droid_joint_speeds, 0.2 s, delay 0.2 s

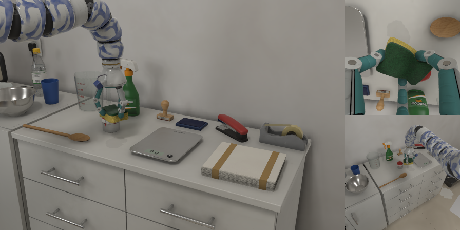R joints -32 11 30 12 47 -32 -71, 770 -312 104, 1 -1 -100, 38 93 0, 57, tips 0 -40 147, 30 17 148, -30 17 148. Torso joints 807. Camera -200 -1041 541, 83 43 -35, 47 -88 1

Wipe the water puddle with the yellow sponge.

[-0.17, 0.06, -0.13, 0.00, -0.29, -0.01, 0.11, 0.81, 0.000, 0.026, -0.010, -0.035, -0.019, -0.016, 0.034, -0.019, -0.017, 0.000]
